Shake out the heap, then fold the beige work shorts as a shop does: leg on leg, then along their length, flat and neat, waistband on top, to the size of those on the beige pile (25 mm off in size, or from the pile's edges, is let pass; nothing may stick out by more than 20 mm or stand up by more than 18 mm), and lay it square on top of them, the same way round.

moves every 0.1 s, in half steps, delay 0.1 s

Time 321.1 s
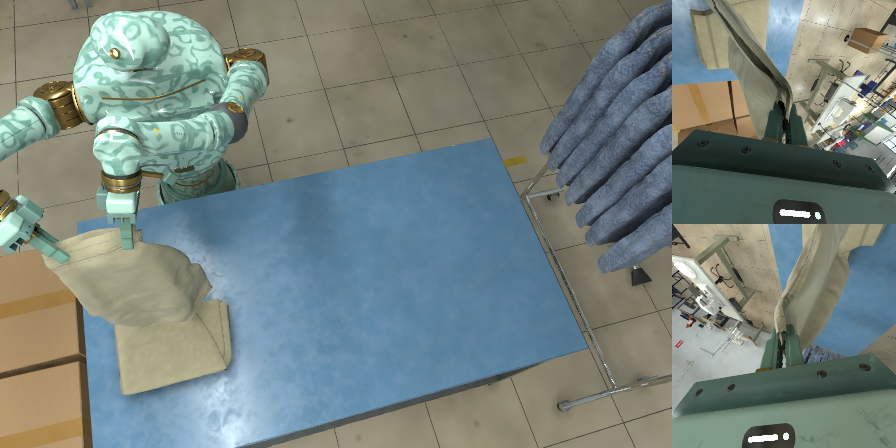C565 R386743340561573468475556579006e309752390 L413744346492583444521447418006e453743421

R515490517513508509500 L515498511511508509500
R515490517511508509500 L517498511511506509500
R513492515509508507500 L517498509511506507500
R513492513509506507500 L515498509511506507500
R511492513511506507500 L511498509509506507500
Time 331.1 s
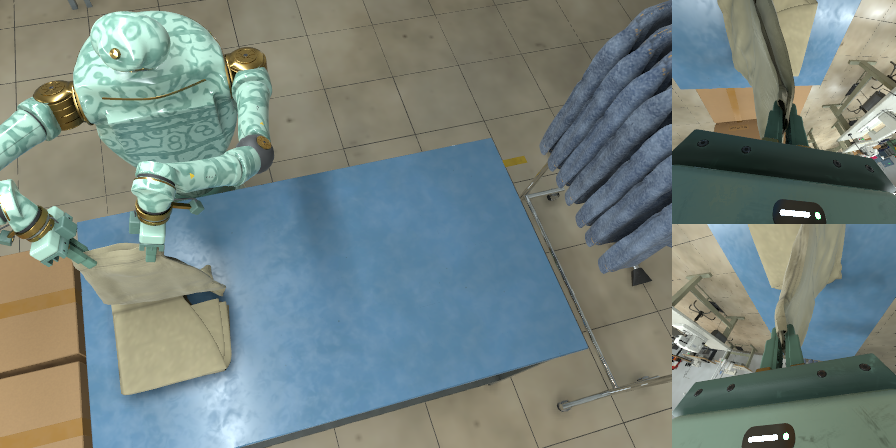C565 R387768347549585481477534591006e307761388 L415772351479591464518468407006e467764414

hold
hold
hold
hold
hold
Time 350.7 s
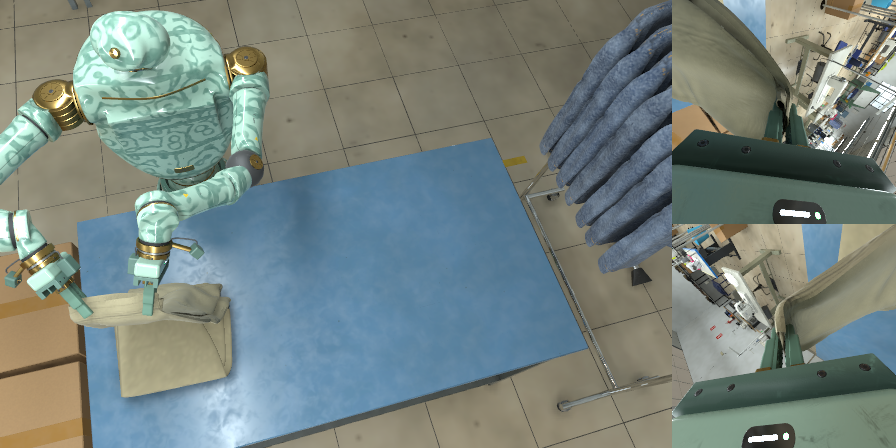C565 R389773321557558442490575565006e303775388 L417775322486567427506427432006e460777412

R497498540520500503500 L497500540522500502500
R495498544522500504500 L495500544524500504500
R495496546524500504500e498474504 L495498548524500504500
R497496546522500504500 L496498550522500504500
R495494548520500505500 L496496552520500505500
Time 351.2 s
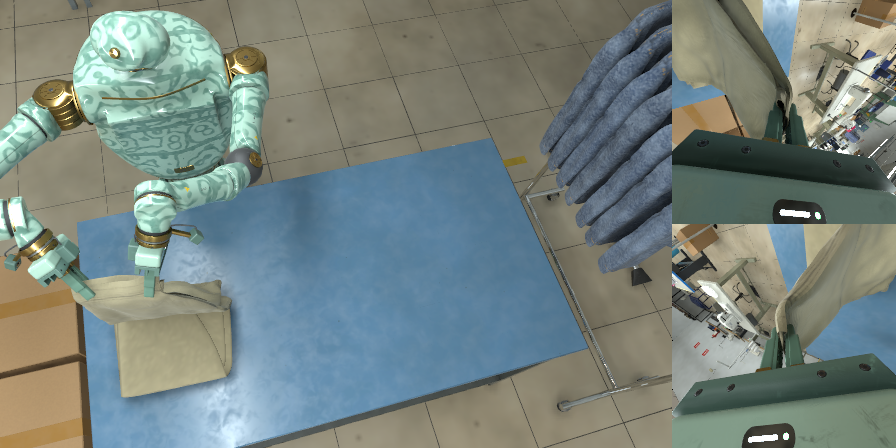C565 R388773331555570455488560579006e303771388 L416775333484579441509442419006e460775412

R496492550520498505500 L494494555520500505500
R496490552521498507500 L494492555520500505500
R494488555521500507500 L494492557520500505500
R494486555520500505500 L494492557522500504500
R494486553520500505500 L492490557520500505500
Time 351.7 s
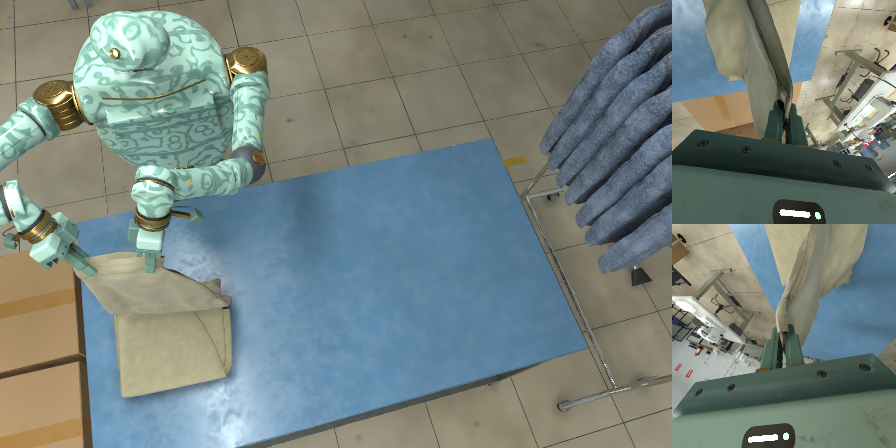C565 R387771345552580469485544589006e303766389 L415774347481588456511458410006e462773412

R492486551518498505500 L490488557519500507500
R492484551514498505500 L490486555516498505500
R492482551510498503500 L490484555512498503500
R492482551508498501500 L488484555510498503500
R489482549508498501500 L490484555510500503500
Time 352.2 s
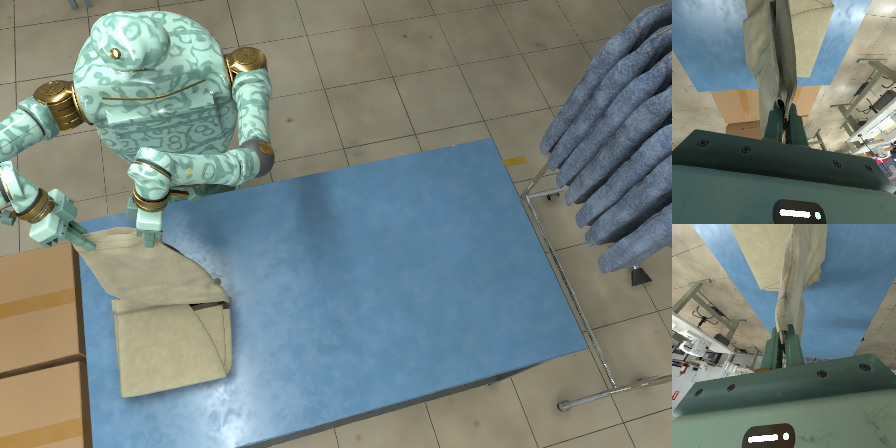C565 R385768358549585482482530594006e302762391 L412771361477592469514472405006e468766414

R491482547508498503500 L492480551510500501500
R491480545508498503500 L489480547508498501500
R491480545508498501500 L489480545506498504500
R491480541506500502500 L489482543504500504500
R493478539 L491482541504502502500
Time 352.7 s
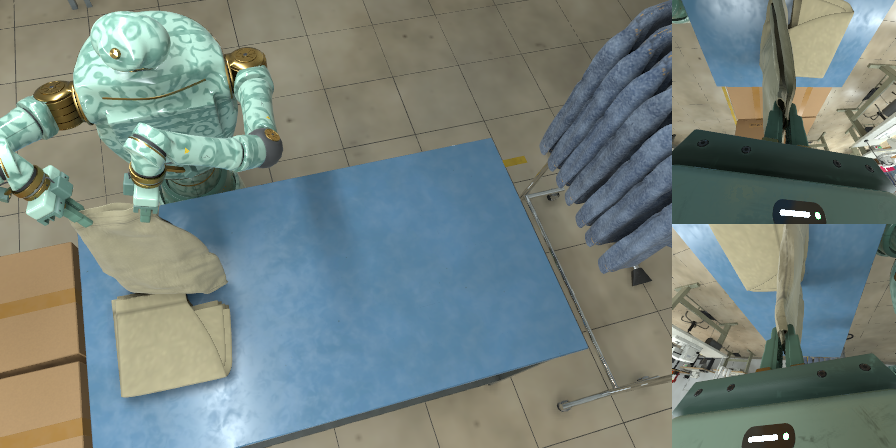C565 R382763370548587488480523595006e300759393 L410767373476594475516479404006e473759416

R493480537502500502500 L493480537504502502500
R492480535502500502500 L492480535
R492482531 L492482531502500502500
R494482527502500502500 L494484527502500502500
R496484522 L496486522
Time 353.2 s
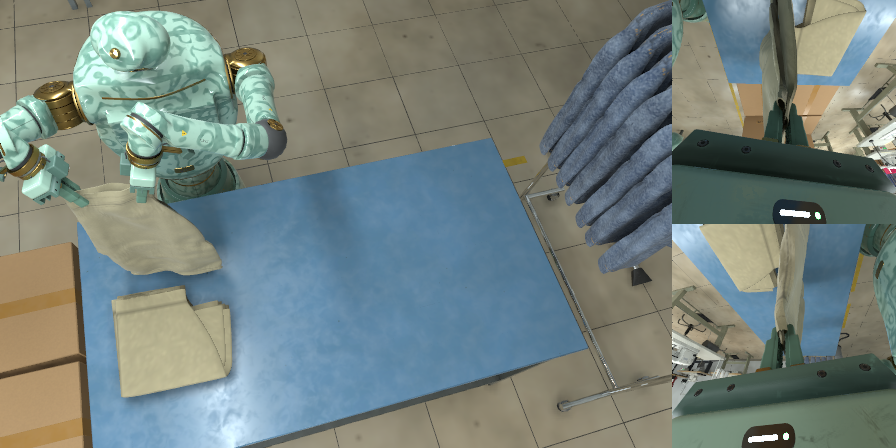C565 R380758379546588490480521596006e299756394 L407763383474594478515481403006e475754418

R499490514 L497490514
R500496506502500500500
L500498502
L500500502502500500500
L500498502
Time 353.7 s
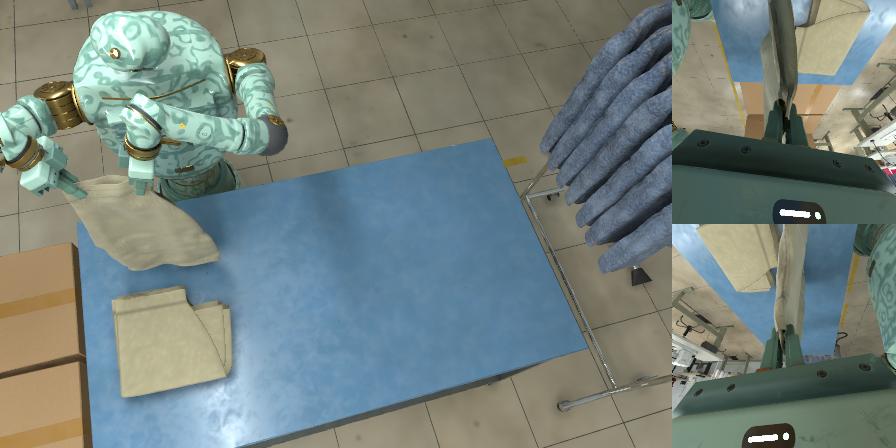C565 R379756382546589491480520596006e299754395 L407761385474594479516482403006e476752419

hold
hold
hold
hold
hold
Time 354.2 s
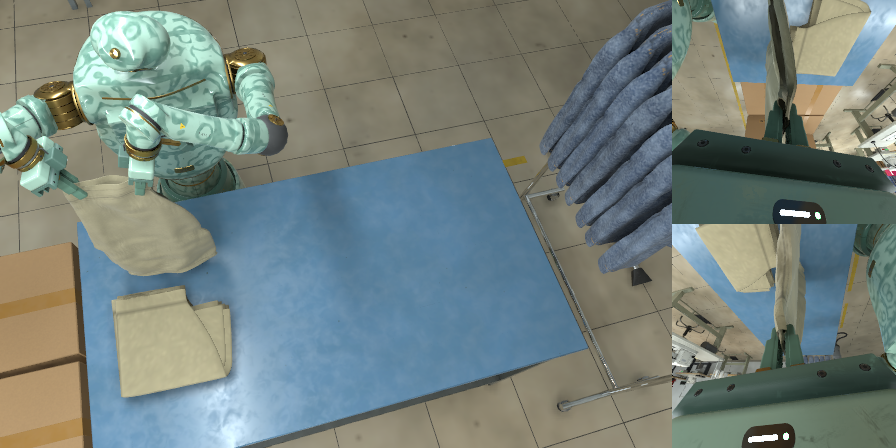C565 R379756382546589491480520596006e299754395 L407761385474594479516483403006e475752419

hold
hold
hold
hold
hold
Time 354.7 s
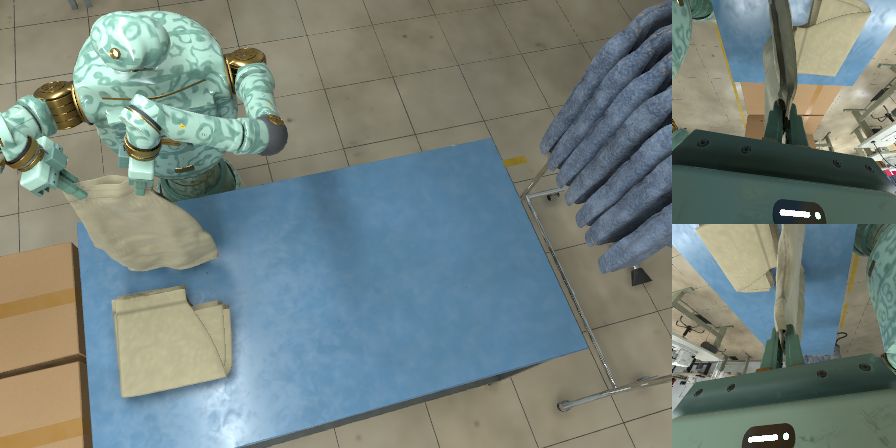C565 R379756382546589491480520596006e299754395 L407761385474594479516483403006e475752419

hold
hold
hold
hold
hold
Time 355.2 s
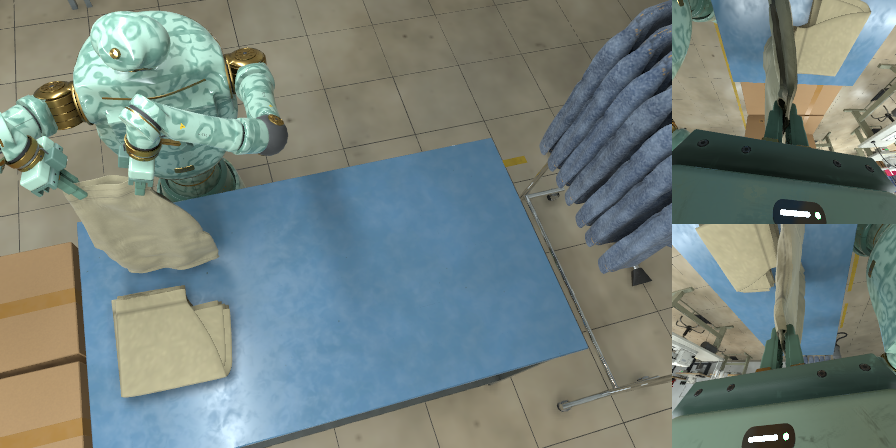C565 R379756382546589491480520596006e299754395 L407761385474594479516483403006e475752419

hold
hold
hold
hold
hold
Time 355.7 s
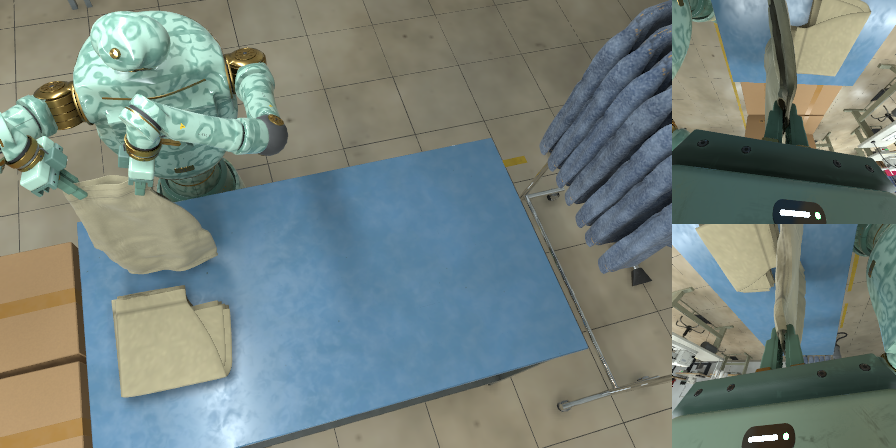C565 R379756382546589491480520596006e299754395 L407761385474594479516483403006e475752419

hold
hold
hold
hold
hold
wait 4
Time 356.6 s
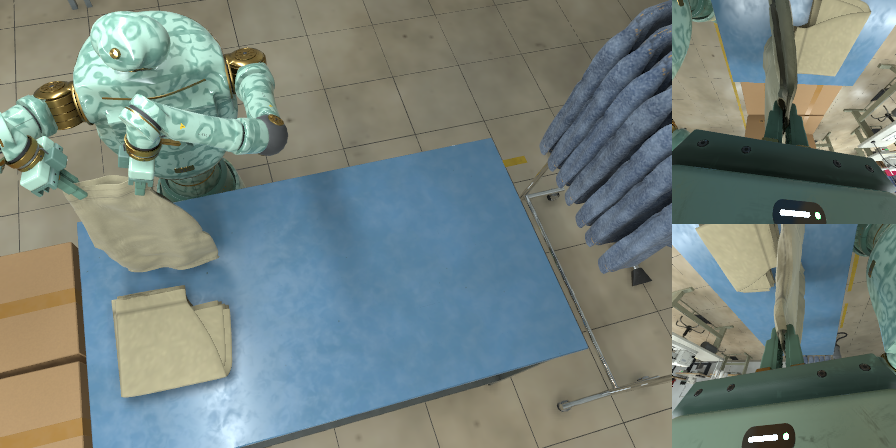C565 R379756382546589491480520596006e299754395 L407761385474594479516483403006e475752419

hold
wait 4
R500490502 L500490502
R500482500 L502482500
R502478500 L502478500
R502478498 L502476500
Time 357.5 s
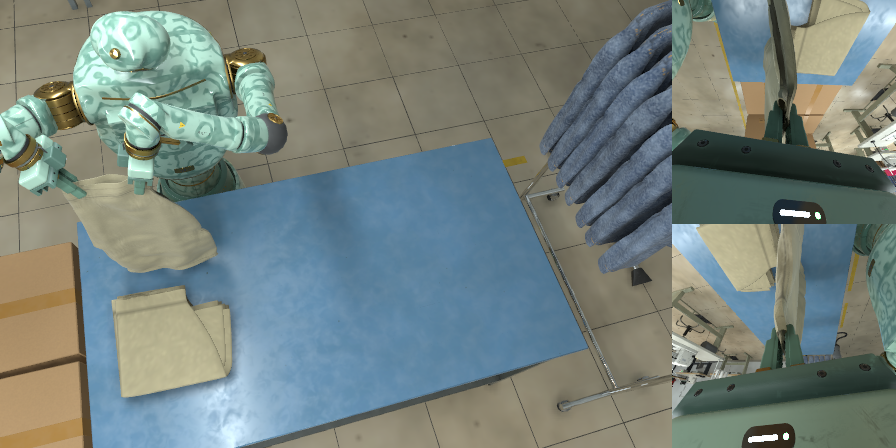C565 R379755382546589491480520596006e300753395 L407759385474594479516483403006e475750420

R504476496 L504476496
R504476494 L504476494
R503478492 L504478494e488492501
R503480492 L503480492
R505484488 L505484488
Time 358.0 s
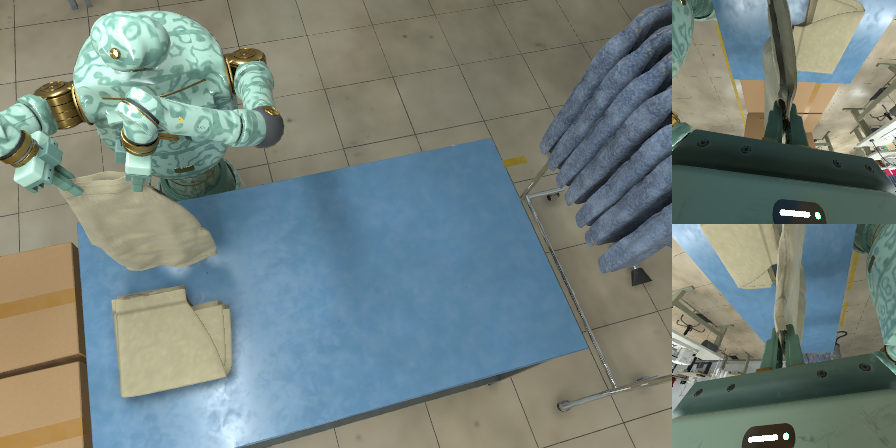C565 R380749380546589491480519596006e302749395 L408753384474594479516483403006e473747421

R505486484 L507486485
R507486479 L509488479
R508486475 L508488475
R510490471 L508488471
R510492469 L510492469
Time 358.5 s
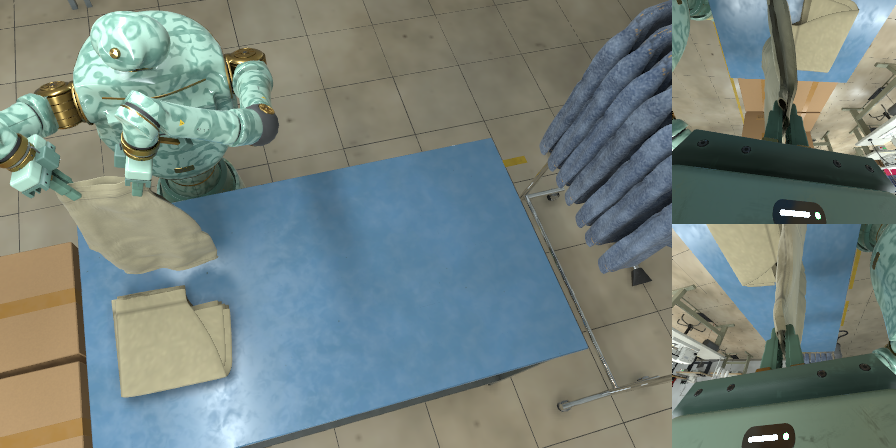C565 R382745375546589492480519596006e306746395 L410750379474594479516483403006e470745421

R510496469 L510496467e488492503
R510498469498502500500 L510500469498502500500
R508504469 L510502469
R508508471 L510506469
R508510471498502500500 L508510469498500500500
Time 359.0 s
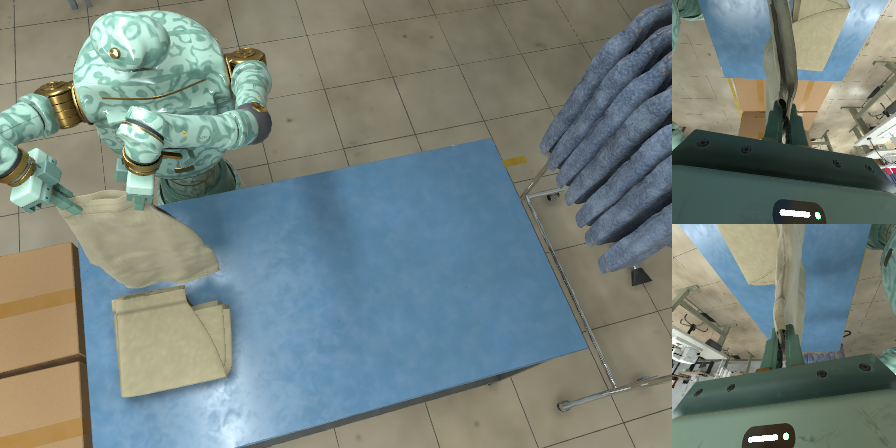C565 R385745366545589491481520596006e310745393 L412749370473594479515483403006e466744421

R508510471 L508512469496502500500
R508512471496502498500 L508512469
R508514469 L508512469496500498500
R506514472496502498500 L506514470496500498500
R506514472 L506516470496500498500
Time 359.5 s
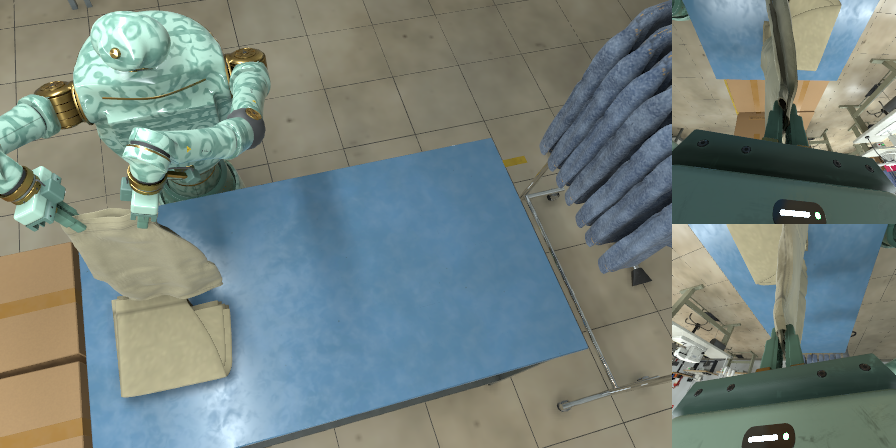C565 R387748358546588489482522596006e312747391 L414753361474594478514481403006e462747419

R506514473496500498500 L508514469496500498500
R506516472496500498500 L508514469496502498500
R504514472494502498500 L506512470494502498500
R504512472494502498500 L504512470492500499500
R504510472494500496500 L504510470492500497500
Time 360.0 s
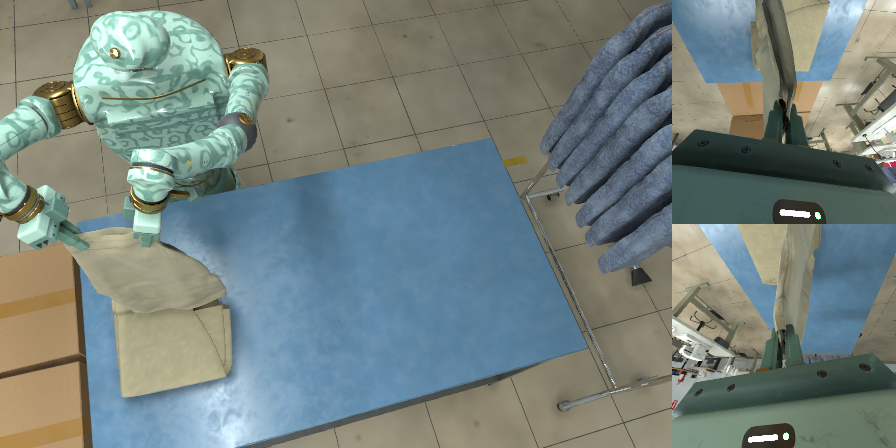C565 R388753350547587485483526595006e314750389 L416757353475593475512477403006e458749418

R504510472494500496500 L506508470494500496500
R502510472492500499500 L504508470494500498500
R502512472492500499500 L502508472494500498500
R504512472492500497500 L502508472492500497500
R502510474492502497500 L502508472490500497500
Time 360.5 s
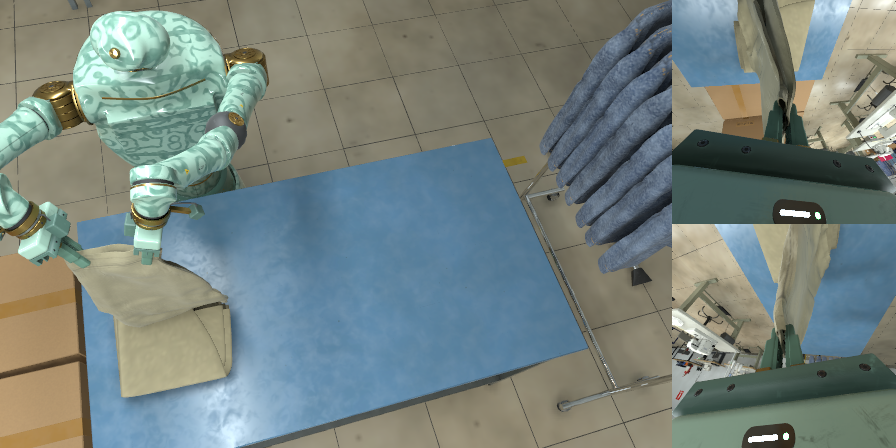C565 R389756342549585480484532594006e315752387 L417760344476592470511471405006e452748418

R500510476488502497500 L502508474488498497500
R500510478486500497500 L502510474486498497500
R500510478486498497500 L502508476486500497500
R500512478488498497500 L502508478486500497500
R501510480488500497500 L500508478488500497500
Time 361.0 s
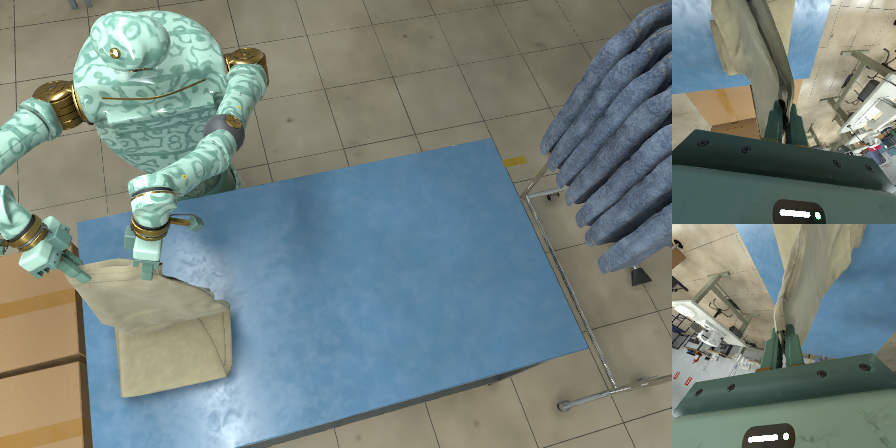C565 R390760335551581471485541590006e314757386 L418763337479589460511461408006e451751417

R501510482488500497500 L501508480488500499500
R499508484490500499500 L499508482488500499500
R499510484490500499500 L501508484490498499500
R501508486490500499500 L501506484492498497500
R499506488492500497500 L499504486492500499500
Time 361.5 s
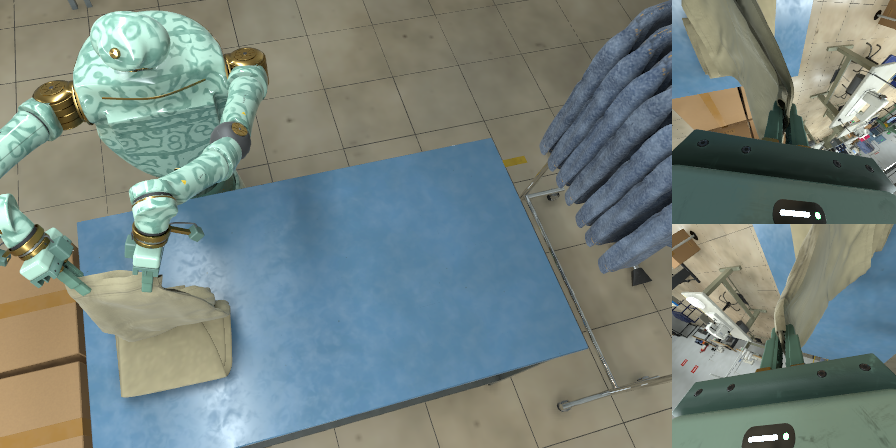C565 R390763329552577464486550585006e312761386 L418766331481585451510452413006e454755416

R498504494
hold
L500498502498500498500
hold
hold
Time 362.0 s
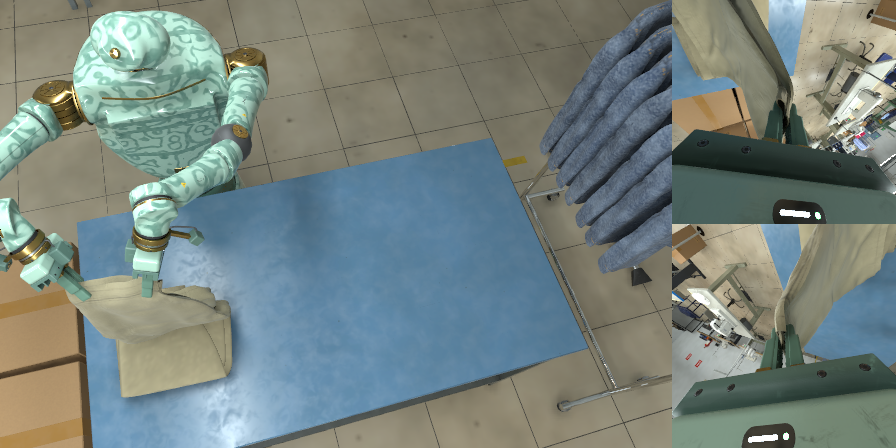C565 R390764327554575461486553584006e311762386 L418767329482583448509449415006e455756415

hold
hold
hold
hold
hold
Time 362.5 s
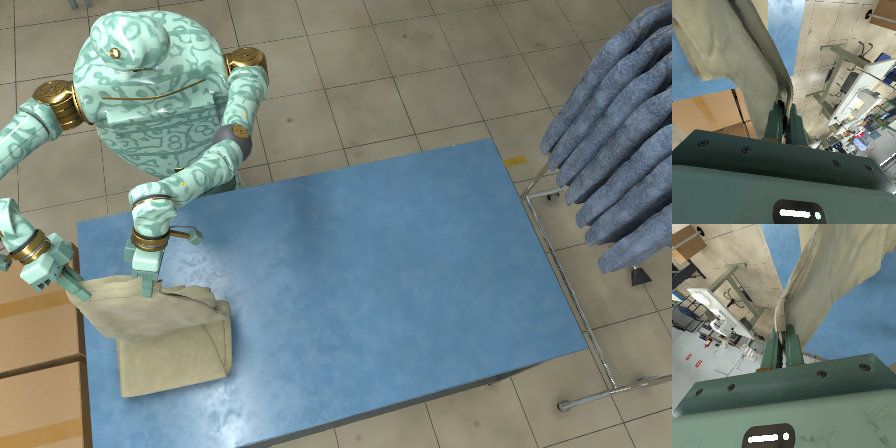C565 R390764327554575461486553584006e311762386 L418767329482583448509448415006e455756415

hold
hold
hold
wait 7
R500500496496500500500 L500500494496500500500
R499504488490500499500 L499502486492500499500
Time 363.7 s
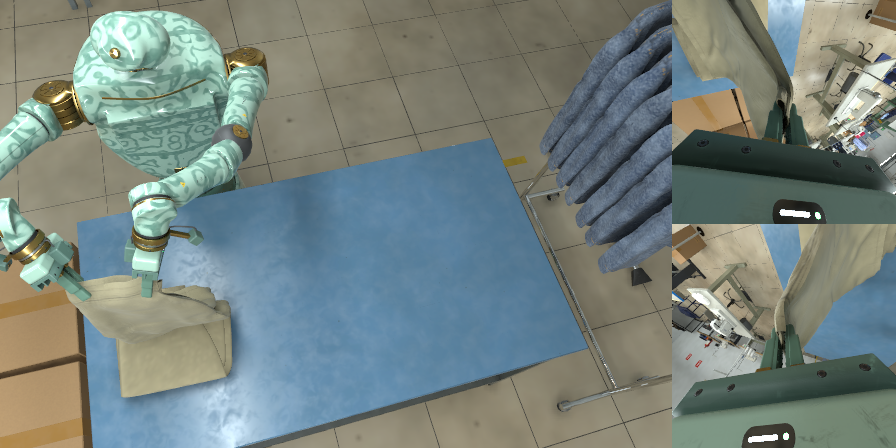C565 R390764327554575461486553583006e311762386 L418767329482583447509448415006e455756415

R499508482488500497500 L499504480488500497500
R497510480486500497500 L496506478486502497500
R496510478484502495500 L498506476484502495500
R498510478484502495500 L500506476484500495500
R496510478482500495500 L498508476482500495500
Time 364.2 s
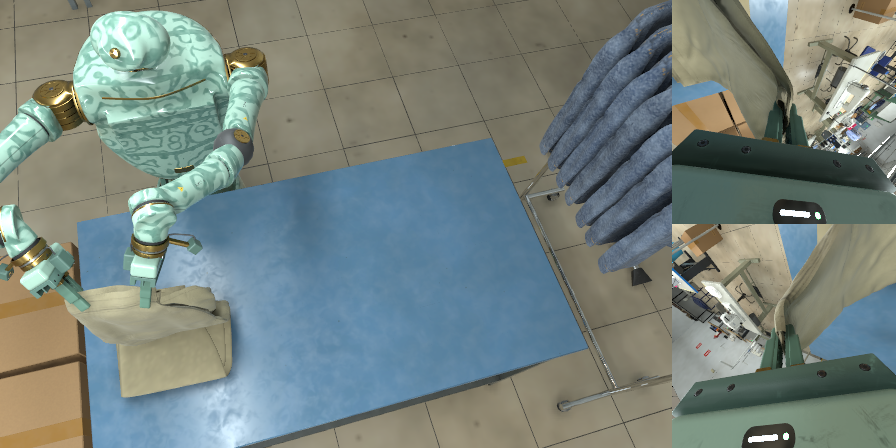C565 R389767322555568452489563577006e309767386 L417769323484577438507439421006e456759414

R497512480482500495500 L498508476482500497500
R499510484484502497500 L499506480484502497500
R499506488488502497500 L497504486486502497500
R500502496492500499500 L498502494
hold
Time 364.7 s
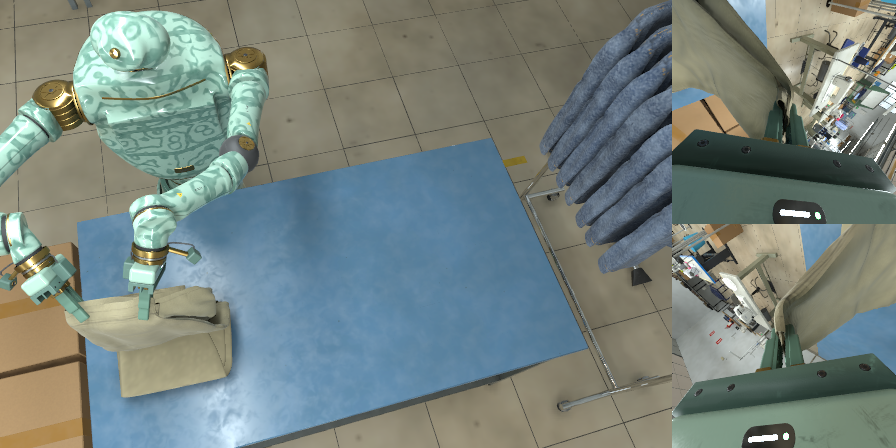C565 R389770317557559443492573568006e306772386 L417771318486569429504428430006e458764413

hold
hold
hold
hold
hold
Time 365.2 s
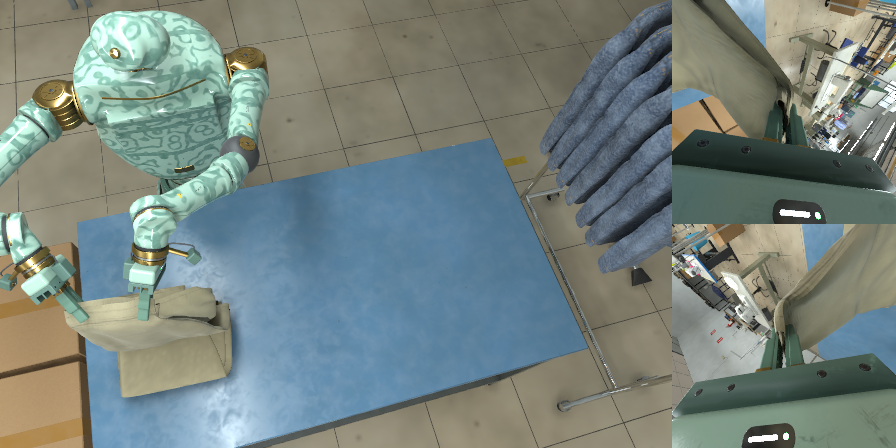C565 R389770317557559442492574567006e306773386 L417771318485569429504428430006e459764413

hold
hold
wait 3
R498500498498498498500 L498496500498498498500
R496500494498496496500 L498496496496496498500
R493500488496496496500 L496496494496494496500
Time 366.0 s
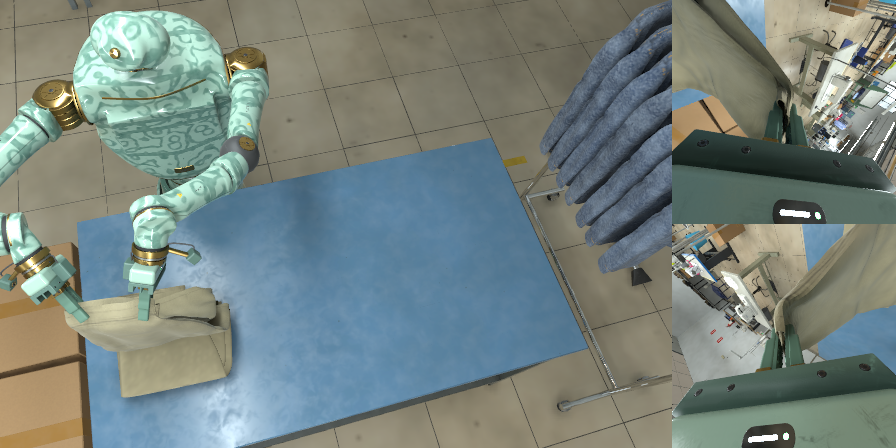C565 R389770317557559443491574567006e306773386 L417771317486568428504428431006e458764413

R493498488496494496500 L494496494496494496500
R493498488496494496500 L492494495496494496500
R493498486496494496500 L494494494496494496500
R493500486494492496500 L492496495494492494500
R495500488494492494500 L494496494494492494500
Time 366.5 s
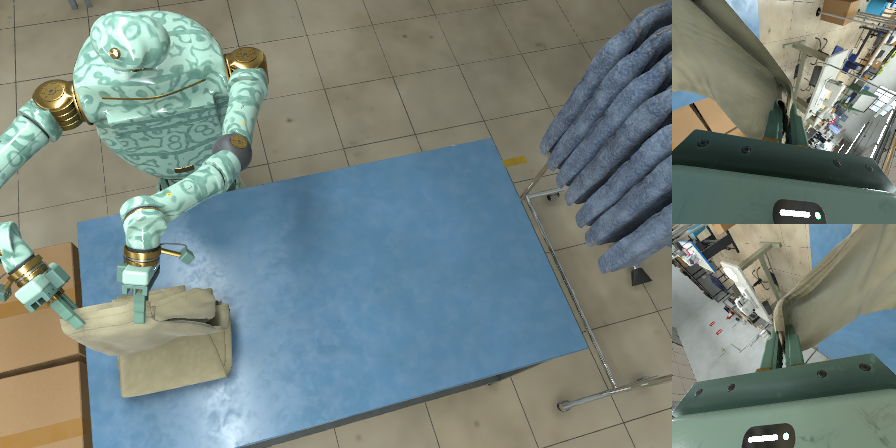C565 R387770313562555444491576564006e305775386 L415770315492566426506426433006e454763413

R493500490 L494496496496494496500
R495498492498496496500 L496496496
L498496498498498498500
hold
hold
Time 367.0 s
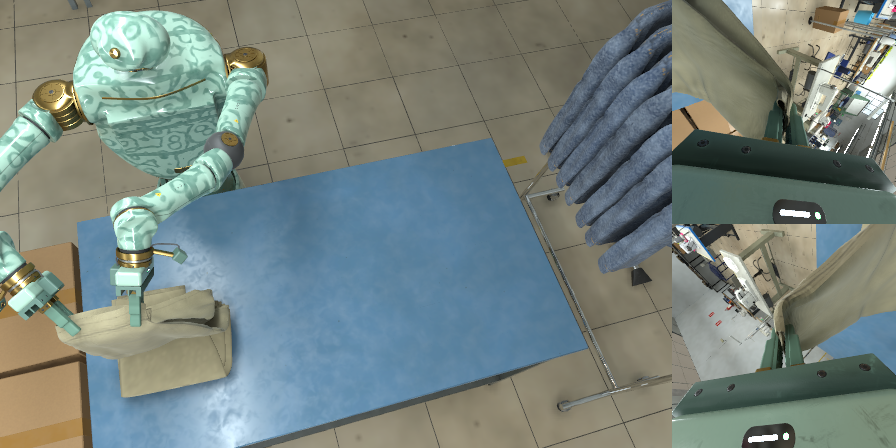C565 R386771310566551445490578561006e305777386 L414770314498564423506423436006e450762414

hold
hold
hold
hold
R500496504
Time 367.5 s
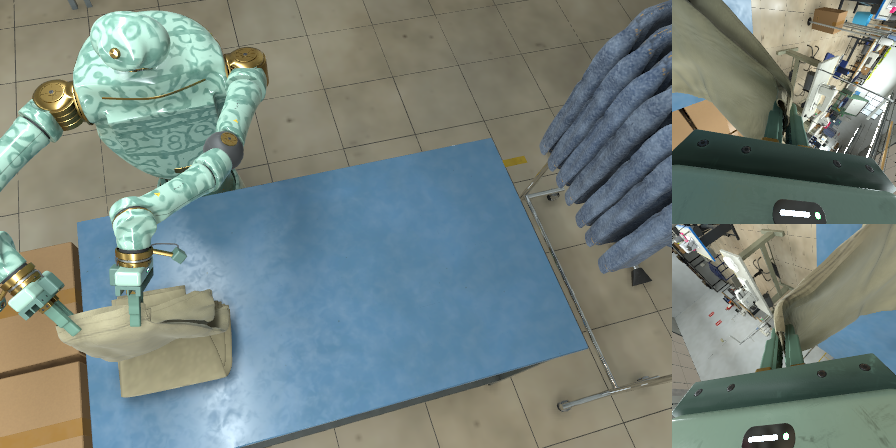C565 R386771310566551445490578561006e305778386 L414770314498564423506423436006e450762414

hold
hold
hold
hold
hold
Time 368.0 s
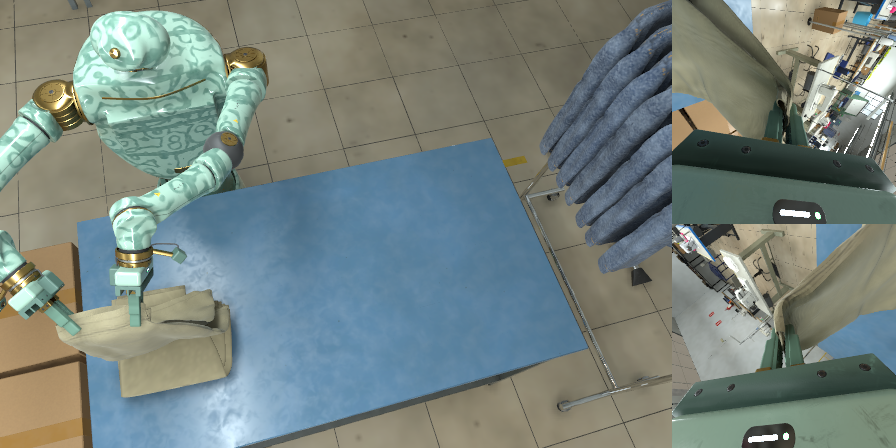C565 R386770310566551445490578561006e305777386 L414770314498564423506423436006e450762414

hold
hold
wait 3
R502506496498498500500 L502506498
R503516492496498500500 L502516494498498500500
R505524488496498500500 L503524490496496500500
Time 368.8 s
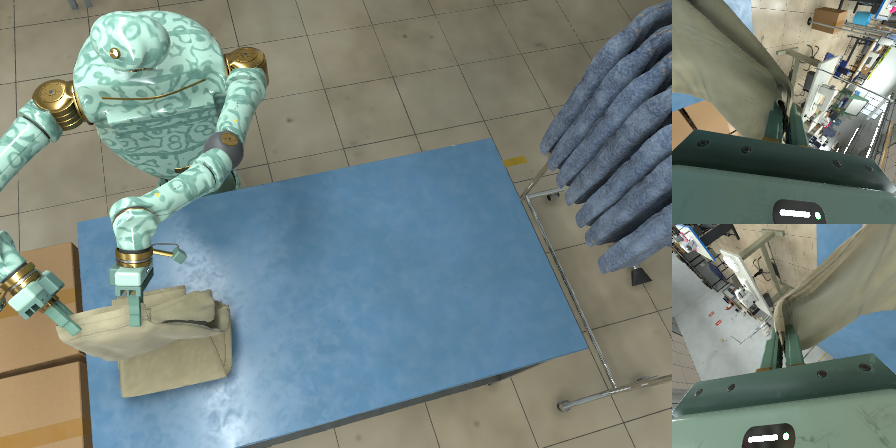C565 R386771310567551445490579561006e305778386 L414770314498564423506423436006e450762414

R505526488496496502500 L503526490496496500500
R503528488496496502500 L505530492496496500500
R503532488496496500500 L503534492496496502500
R503536490496496500500 L503536492496496502500
R503538492498496502500 L504540494498496502500
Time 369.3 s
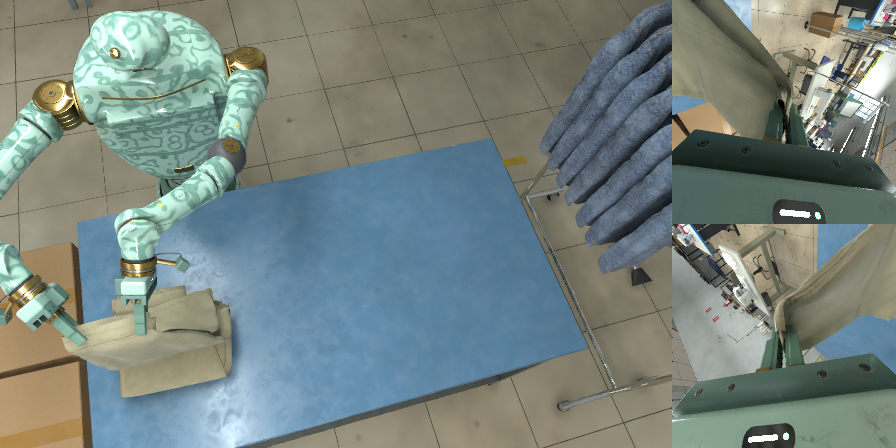C565 R387779306568550446487580558006e306782386 L415778311500562421509422439006e451767413

R503538492500496502500 L502540496498496500500
R502538494500496502500 L502540498500496500500
R500538498500496500500 L500540500500496502500
R500536500502498500500 L500538502502496502500
R500534500502498502500 L500534504
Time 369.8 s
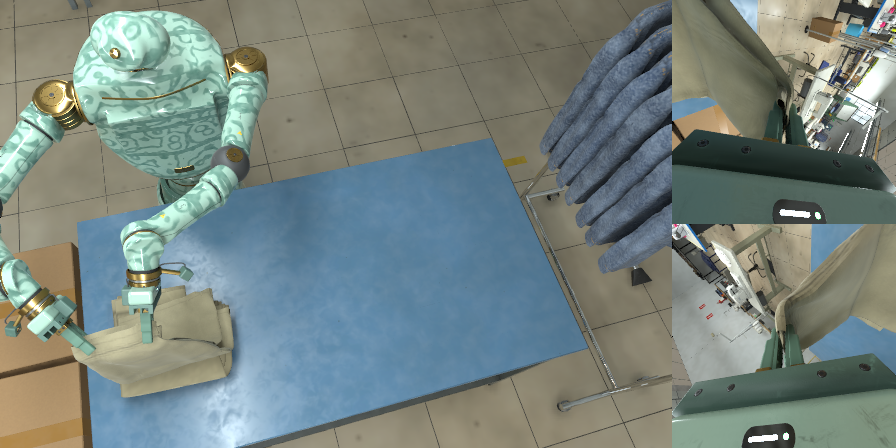C565 R388789304569551448484580558006e307787386 L415790309502561421512421439006e452774412

R500530502502498502500 L500530504504498500500
R500528502502498500500 L500526502
R498522502502498500500 L498522502502500502500
R498512502 L498512502
hold
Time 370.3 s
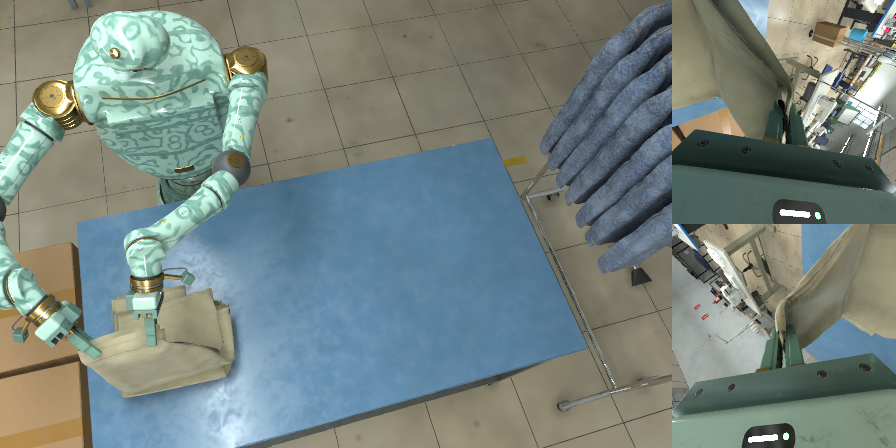C565 R388798304570552451483579559006e307790386 L415798309503563423514423438006e453778412

R500498502500500500500
L500498504
hold
hold
hold
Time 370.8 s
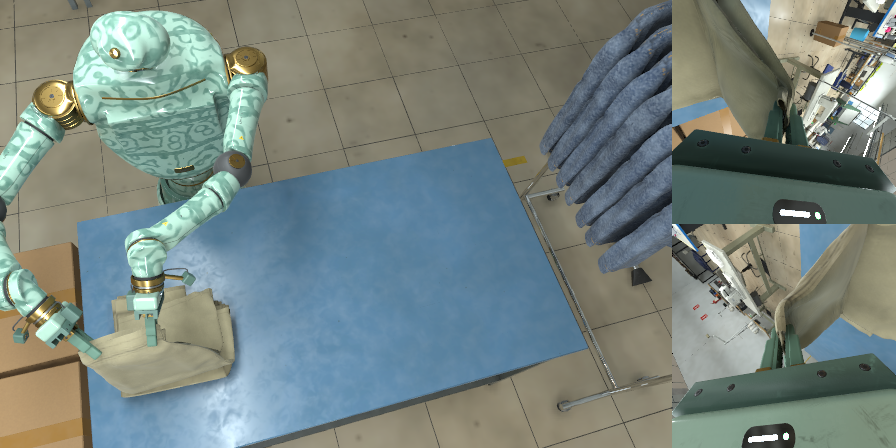C565 R388799304570553451483578560006e307791386 L415799310502563423514423437006e453778412

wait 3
R500498502500500500522
hold
hold
R500498502
R496494504
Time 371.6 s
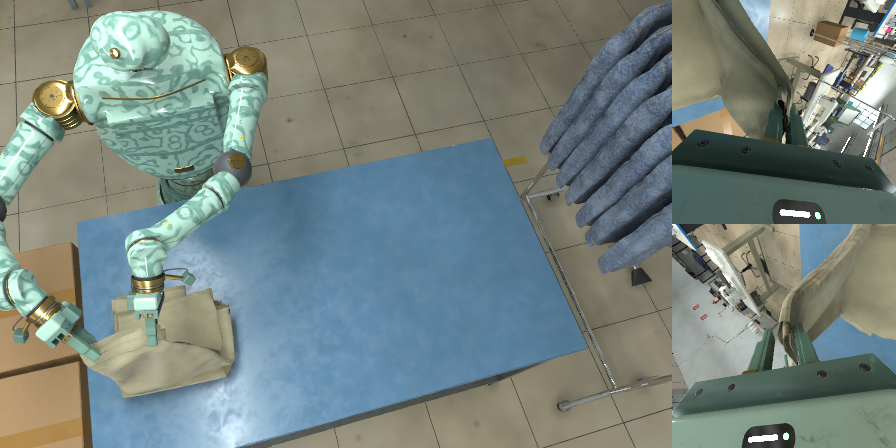C565 R388798304570553451483578560028e307791386 L415799310502563423514423437006e453778412

R481482511
R467472520
R464470527
R468478532502500502497
R479496538504504504500
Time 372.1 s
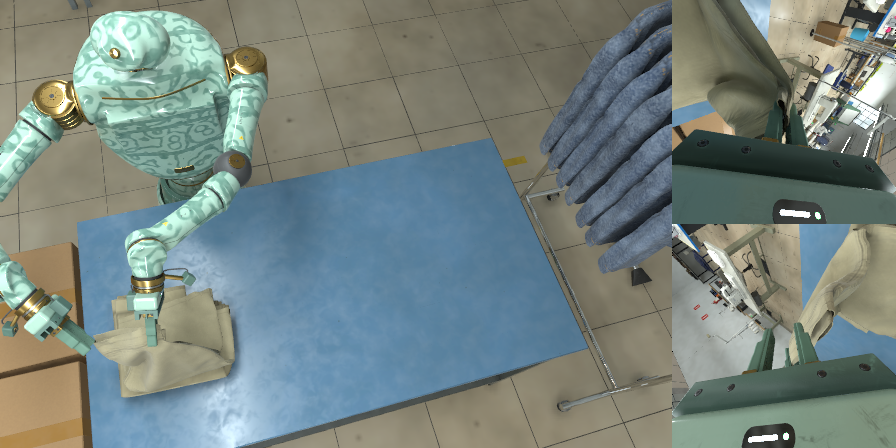C565 R382794307569553451483579559028e302789389 L415799310502563423514423437006e453778412

R487518545509506507495
R494538551511506509500
R496554554511506509496
R500572556513508511500
R504582556513508511495e481508515
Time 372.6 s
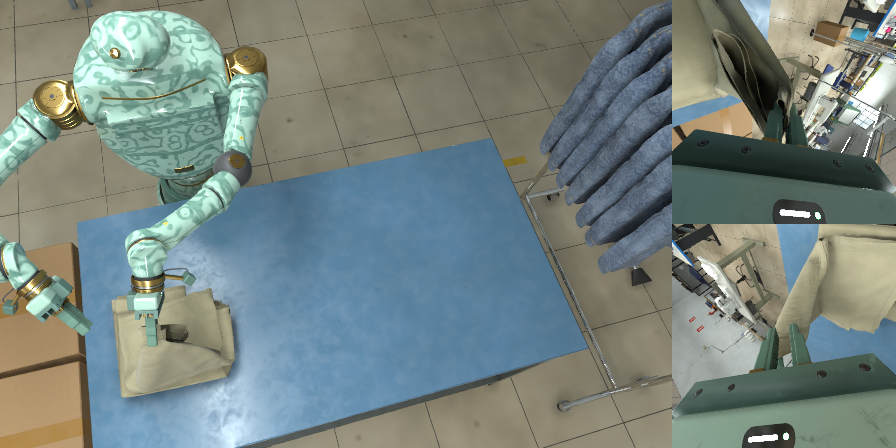C565 R379800319563560451481573566017e294789394 L415799310502564423514423437006e453778412

R506586556513508511500 Le500492500
R506586556513508513500
R508580554513508513500
R510578549511508515497
R509574545511506515500
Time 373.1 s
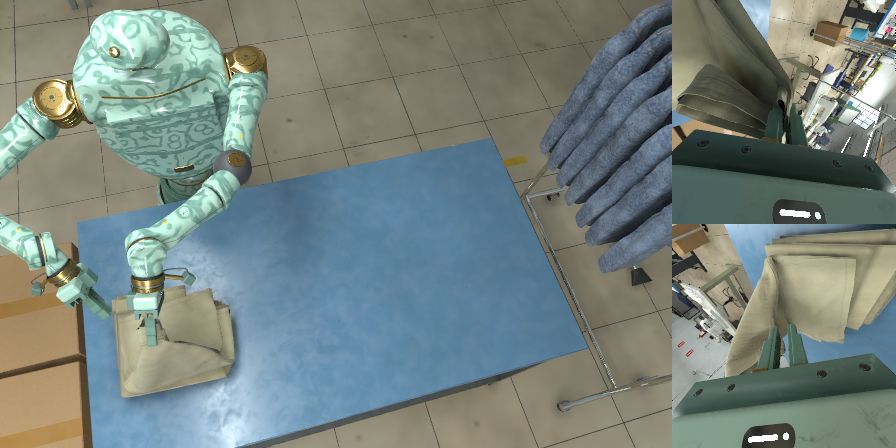C565 R380823333552572454479563575012e291792397 L415799310502564423514423437006e453777412

R511572543511506515500
R513568541509508515500
R513568539509508515500
R515566537509506513500 L500498500
R514560533507506512492
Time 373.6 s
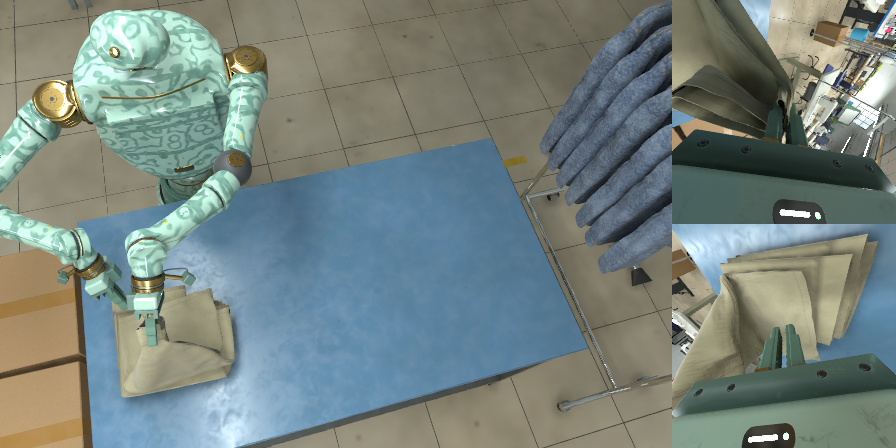C565 R383842344538582458476552582007e295798395 L415799310502564423514423437006e453777412

R514556529507506512500
R514550527507506512500
R514544521507504510500e525512486
R511536517505504508500
R505518510502502504500
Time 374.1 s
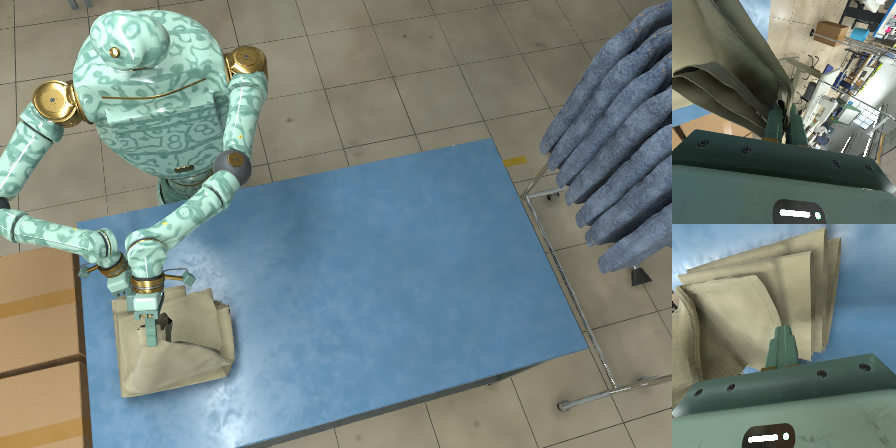C565 R387857351528588462476544586000e302803392 L415799310502563423514423437006e453777412

hold
R500498502
hold
hold
hold
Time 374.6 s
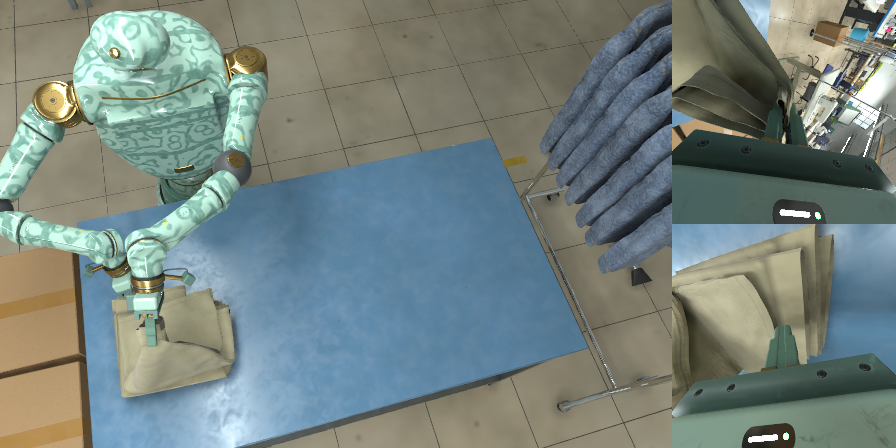C565 R388859352526589463476543587000e303804391 L415799310502563423514423437006e453778412

hold
hold
hold
hold
hold
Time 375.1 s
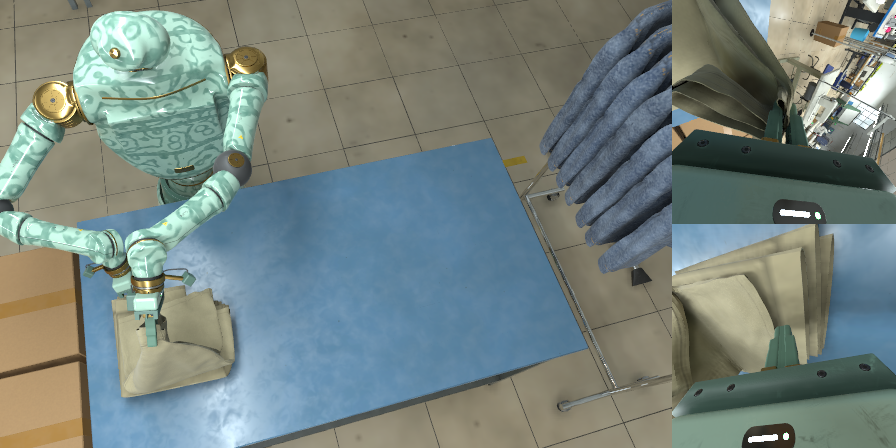C565 R388859352526589463476543587000e303804391 L415799310502564423514423437006e453778412

hold
hold
hold
R500502502
R500512502
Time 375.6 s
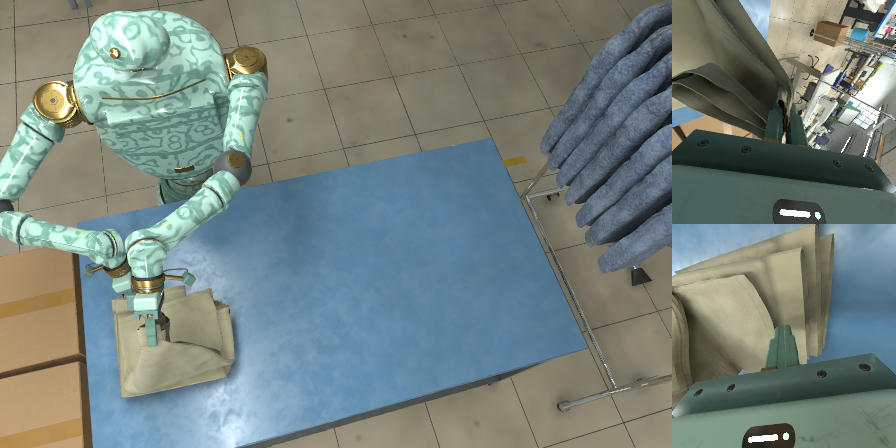C565 R388859352526589463476543587000e303804391 L415799310502564423514423437006e453778412

R500524502
R500528500
R500524500
R502502500500500500510
R500500502500500500505
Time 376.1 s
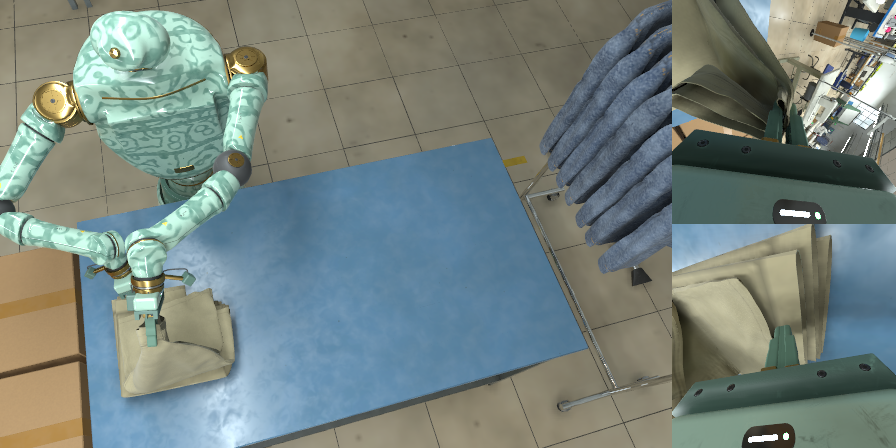C565 R388863352526589463476543587000e304806392 L415799310502563423514423437006e453778412

hold
hold
hold
hold
hold
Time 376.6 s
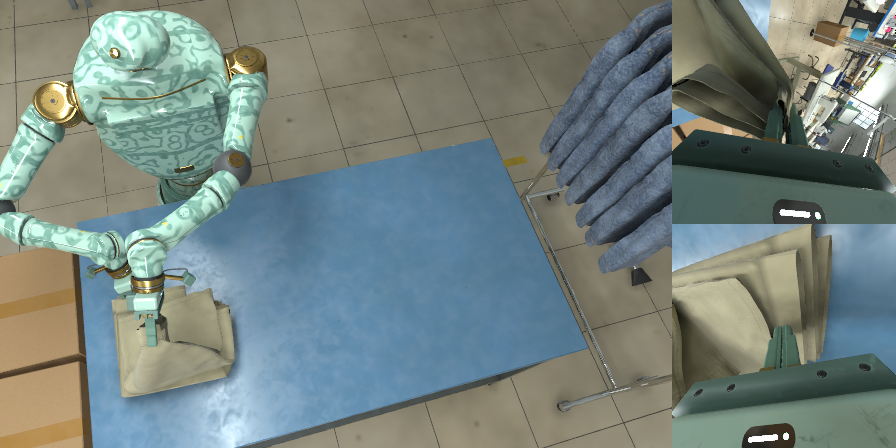C565 R388863352526589463476543587000e303806392 L415799310502563423514423437006e453778412

hold
R500506498
R500512496
R500514496
R502516496
